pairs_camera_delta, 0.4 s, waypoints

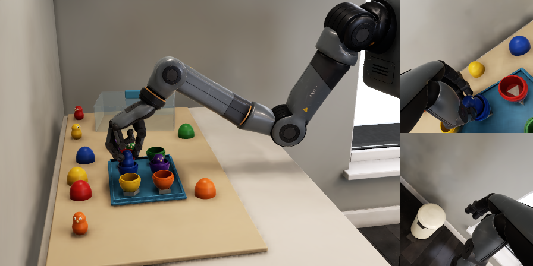R 610 -227 1765, 0 94 34, -36 -32 88, 96, tips 17 -13 122, 29 106 123, 6 107 125, -18 107 121. L -176 47 1261, -1 95 32, 96 -8 27, 20, tips 17 -28 123, 25 -65 125, 6 -63 124, -14 -43 57. Base. Camera 1386, -1 -94 -34

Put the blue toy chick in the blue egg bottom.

R: position x=+0 y=+0 z=+0 thumb thumb_x=+0 thumb_y=+0 thumb_z=+0 index index_x=+0 index_y=+0 index_z=+0 ring ring_x=+0 ring_y=+0 ring_z=+0 | L: position x=+0 y=+12 z=+4 grip=-14 thumb thumb_x=+1 thumb_y=-8 thumb_z=-2 index index_x=+0 index_y=+5 index_z=-1 middle middle_x=+0 middle_y=+5 middle_z=-2 ring ring_x=+0 ring_y=+0 ring_z=+0
